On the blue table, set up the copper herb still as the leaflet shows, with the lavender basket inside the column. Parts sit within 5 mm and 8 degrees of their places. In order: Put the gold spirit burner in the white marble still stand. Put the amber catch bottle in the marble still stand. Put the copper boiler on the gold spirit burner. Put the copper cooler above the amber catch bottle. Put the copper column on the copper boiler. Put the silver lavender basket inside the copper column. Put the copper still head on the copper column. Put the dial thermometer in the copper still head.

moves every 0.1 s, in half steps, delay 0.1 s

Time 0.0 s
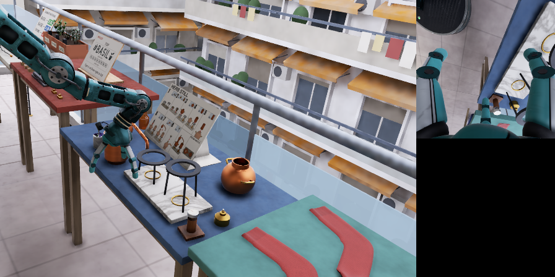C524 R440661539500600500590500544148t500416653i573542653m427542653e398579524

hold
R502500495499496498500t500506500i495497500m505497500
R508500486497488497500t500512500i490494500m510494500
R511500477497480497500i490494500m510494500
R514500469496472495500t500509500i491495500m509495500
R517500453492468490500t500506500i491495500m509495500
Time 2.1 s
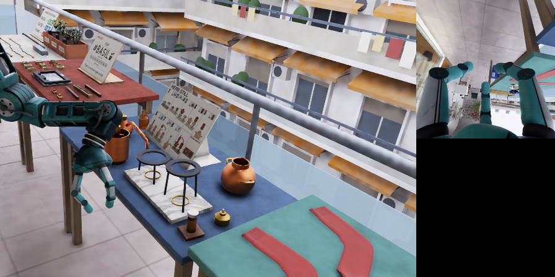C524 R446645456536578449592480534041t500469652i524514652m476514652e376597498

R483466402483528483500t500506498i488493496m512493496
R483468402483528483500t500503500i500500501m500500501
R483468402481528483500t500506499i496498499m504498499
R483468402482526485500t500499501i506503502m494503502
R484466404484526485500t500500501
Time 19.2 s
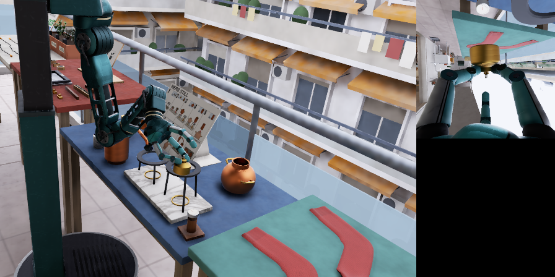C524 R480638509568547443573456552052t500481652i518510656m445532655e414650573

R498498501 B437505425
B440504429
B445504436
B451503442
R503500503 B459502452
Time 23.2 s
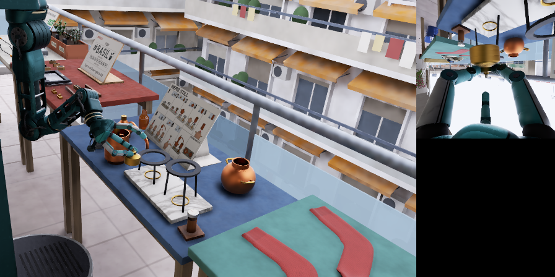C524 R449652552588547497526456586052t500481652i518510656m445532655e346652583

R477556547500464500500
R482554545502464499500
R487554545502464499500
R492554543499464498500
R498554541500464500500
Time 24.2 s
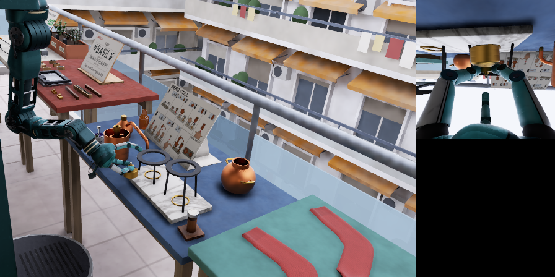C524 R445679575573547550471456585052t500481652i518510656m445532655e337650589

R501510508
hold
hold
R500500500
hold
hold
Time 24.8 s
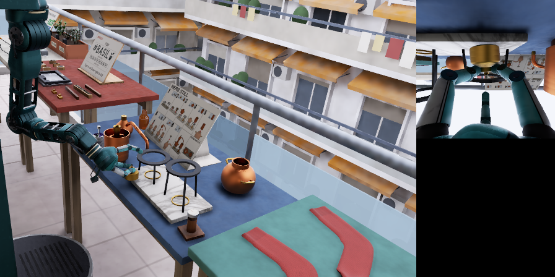C524 R445682577571547553467456583052t500481652i518510656m445532655e338650589

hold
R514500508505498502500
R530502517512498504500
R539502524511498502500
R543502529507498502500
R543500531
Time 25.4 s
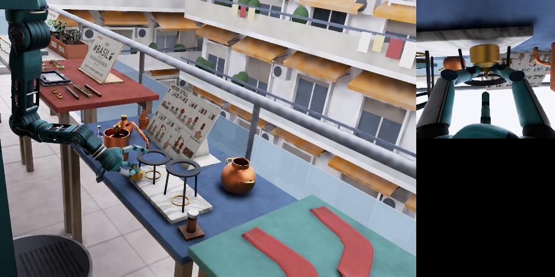C524 R453682582569544557467449580052t500481652i518510656m445532655e344652585

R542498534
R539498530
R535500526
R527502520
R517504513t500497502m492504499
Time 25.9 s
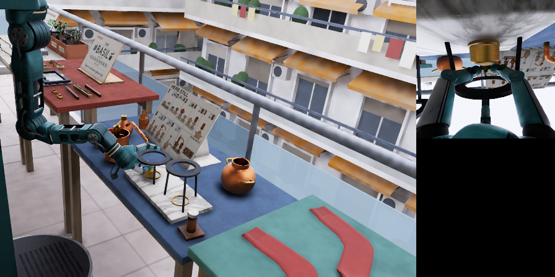C524 R462682589569544557467449579046t500485651i513508655m445532655e352652581

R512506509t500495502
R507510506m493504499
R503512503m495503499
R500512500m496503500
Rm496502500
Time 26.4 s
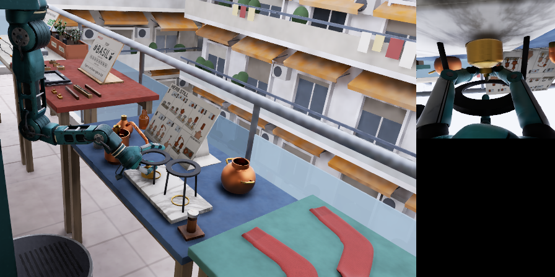C524 R464685591569544557467449579055t500480652i512507654m436537654e353652581

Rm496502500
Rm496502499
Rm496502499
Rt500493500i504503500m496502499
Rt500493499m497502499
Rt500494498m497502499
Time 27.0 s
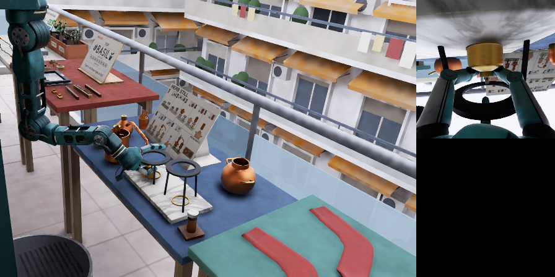C524 R464685591569544557467449579063t500478652i513508654m429541653e353652581

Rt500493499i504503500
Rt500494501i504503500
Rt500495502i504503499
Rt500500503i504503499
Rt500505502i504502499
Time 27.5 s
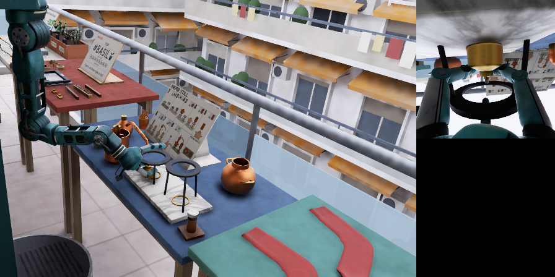C524 R464685591569544557467449579074t500471652i519511654m427542652e353652581

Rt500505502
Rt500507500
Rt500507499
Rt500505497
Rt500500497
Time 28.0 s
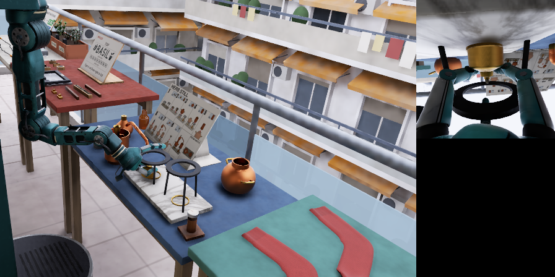C524 R464685591569544557467449580070t500479653i522513653m427542652e353652581

Rt500495498
R497500497t500494498
R490498491t500491500
R482498485t500490502
R477498483t500492504
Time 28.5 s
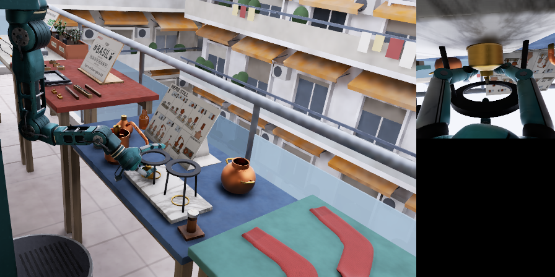C524 R463684590569544557467449579074t500473650i522513653m427542652e351652581

R471498479t500501503i500500499
R460498472t500505502i499500499
R453496466t500506502
R453494466t500507500
R459492468t500503499
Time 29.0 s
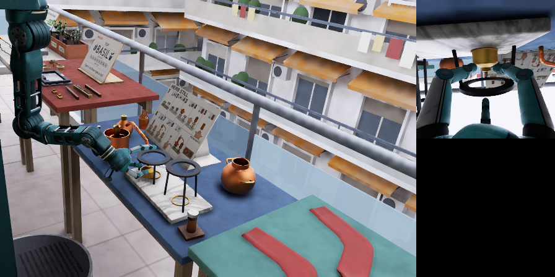C524 R453683582569544557467449579074t500474654i522513652m427542652e344652585

R468494476t500500498
R479498484
R491498493
hold
hold
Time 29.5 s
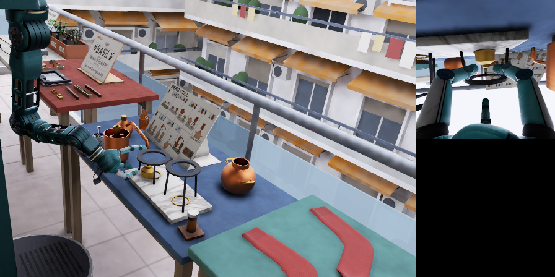C524 R447682578569544557467449579073t500475652i522513652m427542652e341651587

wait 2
R512500510497502499500
R524500519495502498500
R530500525493502498500
R533500526493502498500
R536500529493500498500
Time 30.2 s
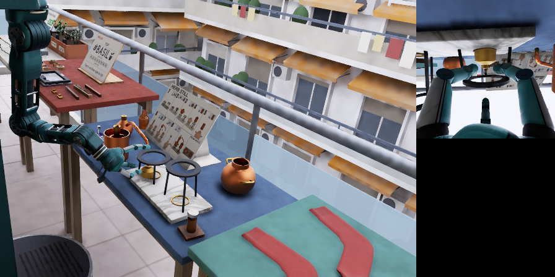C524 R452683582570546554468452582073t500475652i522513652m427542652e343651584

R536502529495500498500
R530504525497500499500
R521504518
R512502510
hold
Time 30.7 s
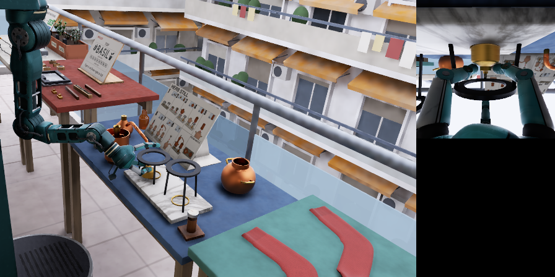C524 R460683588571547553467455583073t500475652i522513652m427542652e348652582

R500500500
hold
hold
Rt500506500i496497501
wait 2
Ri496497501
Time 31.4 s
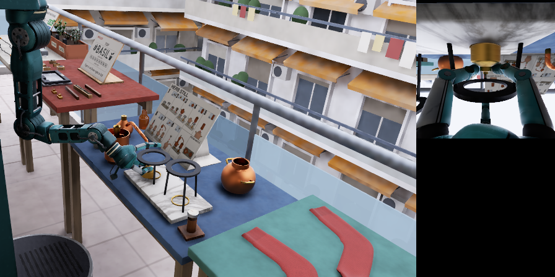C524 R460683588571547553467455583068t500479653i519511653m427542652e348652582

Rt500502499i496497500
Rt500503499i496497500
Rt500504498i496497500
Rt500505498i495497500
Rt500506498i494497499
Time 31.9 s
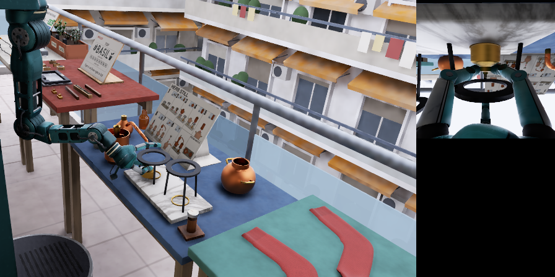C524 R460683588571547553467455583066t500480652i517510655m427542652e348652582

hold
hold
R502498499
R502494499
R500492500
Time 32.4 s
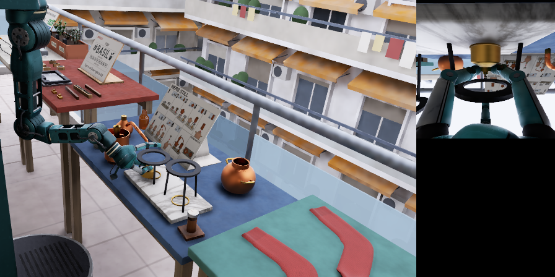C524 R460683588571547553467455583066t500480652i517510656m427542652e348652582

R500494500
hold
R500498500
hold
R500498500
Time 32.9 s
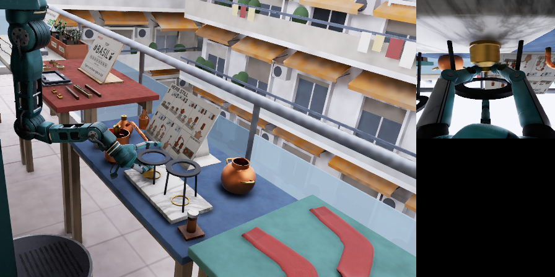C524 R460682588571547553467455583066t500481652i517510656m427542652e348652582

hold
hold
hold
R508500505504500501500
R514502510509500501500
R514500510509500501500
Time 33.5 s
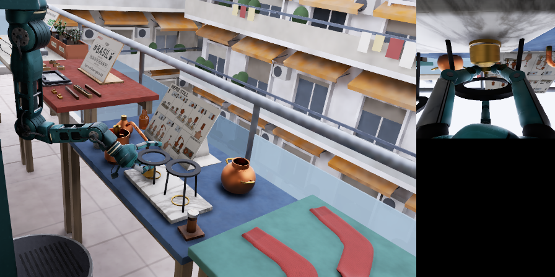C524 R462682589571545554467453582066t500481652i517510656m427542652e350652582

R511500507506500500500
R508504505504500501500
R506508504
R505510502
R503510501
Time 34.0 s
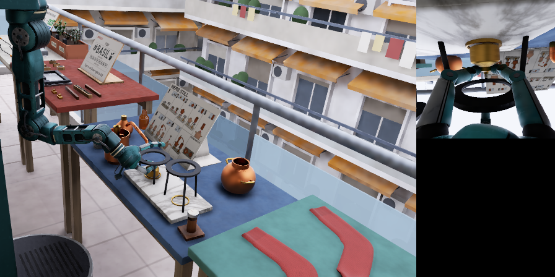C524 R464684591571543556468450580066t500481652i517510656m427542652e352652581

R500506500
hold
hold
R500500500
Rt500493500i502501500
Rt500494499i504502500
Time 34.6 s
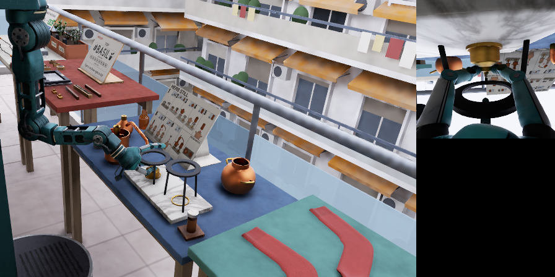C524 R464685591571543556468450580066t500481652i517510656m427542652e352652581

Rt500495498i505503500
Rt500496499
Rt500499501i501501499
Ri501501498
hold
hold
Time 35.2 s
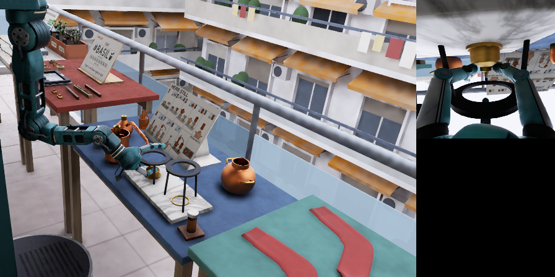C524 R464685591571543556468450580074t500474652i522513655m427542652e352652581

Ri500500498
hold
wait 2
R491500493t500488500i510506500m503498500
R480498486m508495500
R471496479m511494500
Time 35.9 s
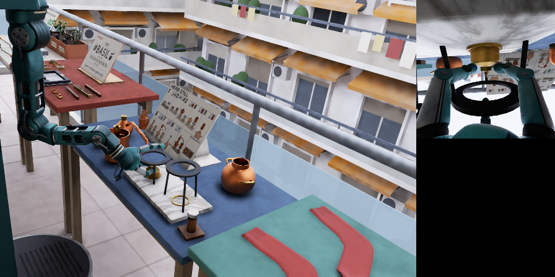C524 R461684589571543556468450580082t500464652i530517652m433539653e350652582

R465494474m510494500
R450494463i502501500m510494500
R437488457m510494500
R433468474m510494500
R434446501500498500500m510494500
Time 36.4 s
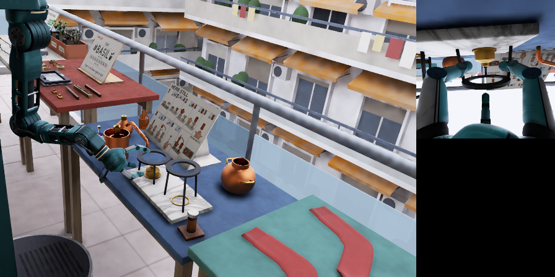C524 R448680581571543556468450580074t500462652i532519652m447531652e340651587

R444428527498498501500m510494500
R460418547498498501500m510494500
R487418558498498501500m510494500
R515422565498496501500m510494500
R529438573498496501500t500501500i499500500m503498500
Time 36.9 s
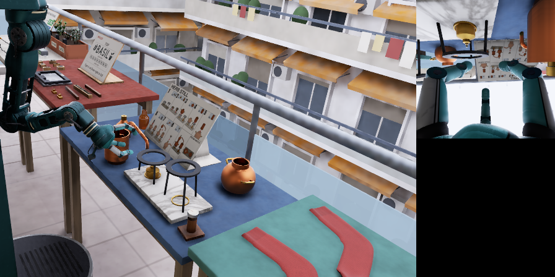C524 R440660593569545556467451581063t500462652i532519652m461523652e334650584

R530456583498498501500t500505499i494496498m504498499
R527466592498498501500t500501500i501500500m502499500
R526470599498498501500t500499500i501501500m504498500
R526472601499496503500m504498501
R526472601497496503500m503498500
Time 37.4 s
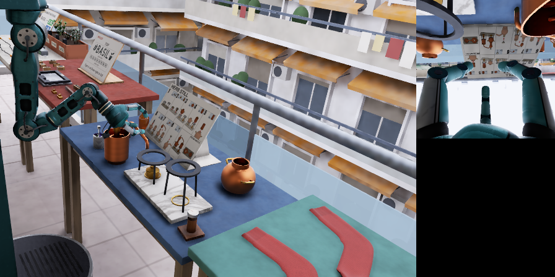C524 R448650620568548556466453581059t500463652i532518652m466519653e352652580

R524472600
R518474602498496501500
R506478604496496501500
R492486605
R481498605498498501500
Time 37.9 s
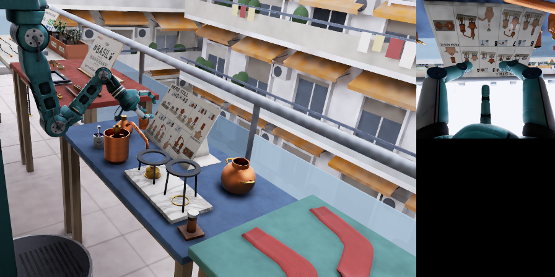C524 R451644645566550555465455582058t500463652i532519652m467519652e369650594

R476510603498498501500
R473522600499496503500
R469532596499496503500
R469538595498498501500
R467540595498498501500
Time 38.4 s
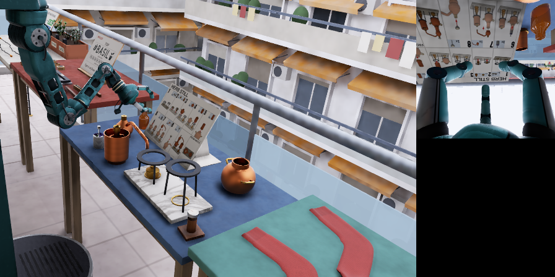C524 R443651672565552555465456583058t500463652i532519652m467519652e370647606

R467538595498498501500
R469538595498498501500
R469538595499498503500
R469538595499498503500
R472536591
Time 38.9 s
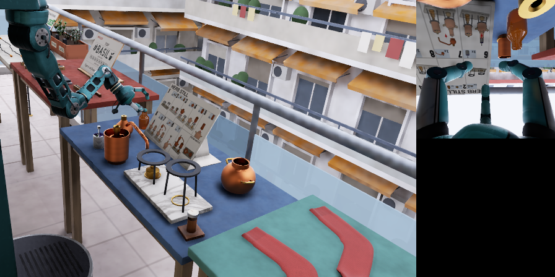C524 R435662698564553555464457583058t500463652i532519652m467519652e369641621

R476532585498498501500
R481526571
R485522557499498503500
R488516538
R493508526
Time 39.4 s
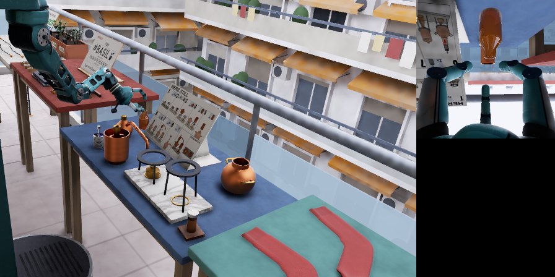C524 R430668716564554555464458583058t500463652i532519652m467519652e369631635

R498504511
R499502504
hold
hold
hold
R508510504498498501500
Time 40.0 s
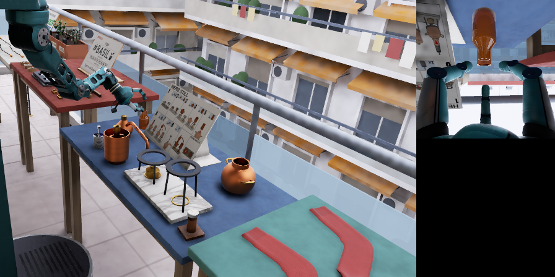C524 R429669718563554555464458583058t500463652i532519652m467519652e370630637

R515522507
R519526510
R517528511
R512524510
R510520509
